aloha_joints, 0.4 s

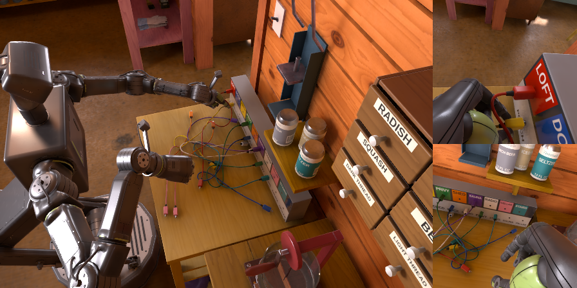R joints 108 74 -76 133 -96 80 -98, 398 -220 253, 9 37 -93, 97 -23 0, 12, tips 15 28 124, 15 66 125, 7 44 74, -10 40 66, -22 40 59. L joints 64 19 -59 70 19 -92 155, 686 200 52, 71 -17 -68, 12 -93 35, 1, tips 10 -36 123, 16 -59 126, 7 -45 63, -10 -43 56, -22 -41 51. Torso joints 283. Base. Camera 325 -818 1125, 18 60 -78, 96 -28 1
[1.122, 0.336, -1.023, 1.219, 0.325, -1.614, 2.702, 0.01, 0.010, -0.036, 0.123, 0.016, -0.059, 0.126, 0.007, -0.045, 0.063, -0.010, -0.043, 0.056, -0.022, -0.041, 0.051, 1.881, 1.294, -1.331, 2.324, -1.681, 1.399, -1.704, 0.13, 0.015, 0.028, 0.124, 0.015, 0.066, 0.125, 0.007, 0.044, 0.074, -0.010, 0.040, 0.066, -0.022, 0.040, 0.059, 0.283, 0.000, 0.000, 0.000]

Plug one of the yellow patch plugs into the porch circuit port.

[1.137, 0.310, -1.023, 1.166, 0.320, -1.589, 2.692, 0.00, 0.019, -0.067, 0.109, 0.023, -0.025, 0.108, 0.007, -0.045, 0.063, -0.010, -0.043, 0.056, -0.021, -0.041, 0.051, 1.880, 1.294, -1.331, 2.322, -1.681, 1.398, -1.705, 0.13, 0.014, 0.028, 0.125, 0.015, 0.066, 0.125, 0.007, 0.043, 0.073, -0.010, 0.040, 0.066, -0.022, 0.040, 0.059, 0.283, 0.000, 0.000, 0.000]
